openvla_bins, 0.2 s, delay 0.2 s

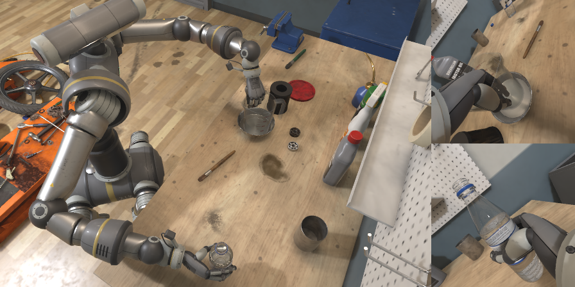R 26 310 801, 88 -25 40, 45 72 -54, 49, tips 14 14 104, 17 80 107, 3 71 105, -10 75 102, -23 77 91. L 132 -155 1132, -4 50 86, -30 -83 47, 2, tips 13 -31 105, 18 -48 105, 3 -43 106, -11 -42 103, -24 -43 92. Camera 919, 0 -60 -80

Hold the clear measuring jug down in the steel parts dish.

128 128 128 128 128 128 109 128 128 128 128 128 128 128 128 128 128 128 128 128 128 128 128 128 128 128 128 128 1 128 129 128 128 128 128 128 128 128 129 129 127 128 128 128
